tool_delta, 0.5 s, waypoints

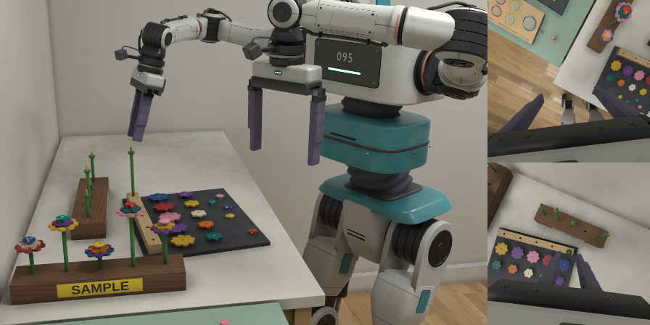R -278 401 1494, -23 97 -11, -43 0 90, 39. L 79 321 1085, 0 100 0, -75 0 66, 128. Camera 602, 0 30 95, 100 -1 0

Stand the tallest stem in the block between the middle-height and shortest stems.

R500501526500500500494 L500500500
